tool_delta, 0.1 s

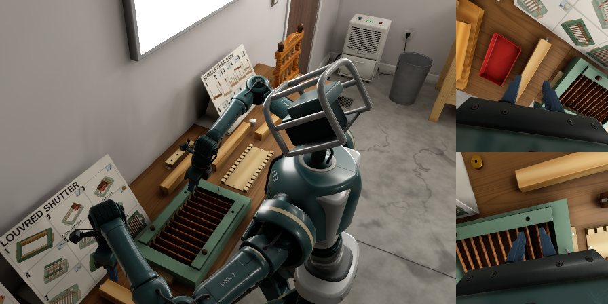R -101 977 1016, -23 97 12, 46 0 89, 28. L -269 889 604, -1 100 0, 20 0 98, 43. Base. Camera 1075, 2 63 78, 100 -3 0

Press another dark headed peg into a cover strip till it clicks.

R532542509500500500500 B500500500
